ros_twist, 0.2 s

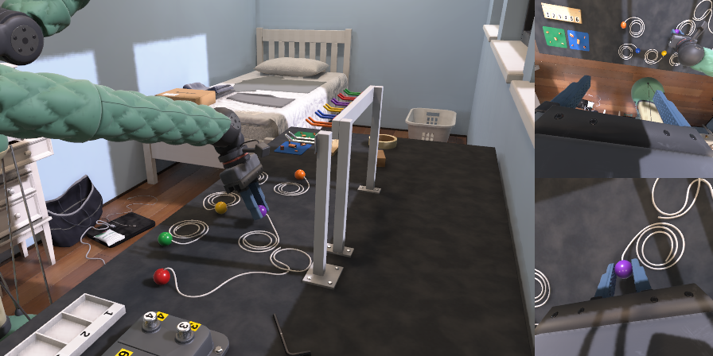R 794 297 37, 43 4 -90, 11 -99 1, 28. L 630 554 494, 0 0 -100, 0 -100 0, 110. Camera 1239 -480 488, -44 81 -38, 88 48 -1

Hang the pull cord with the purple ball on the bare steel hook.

right_twist: {linear: {x: 0.002, y: -0.040, z: 0.174}, angular: {x: -0.04, y: 0.40, z: 0.00}}
right_gripper: {position: 0.000}
left_twist: {linear: {x: 0.000, y: 0.000, z: 0.000}, angular: {x: 0.00, y: 0.00, z: 0.00}}
left_gripper: {position: 0.110}
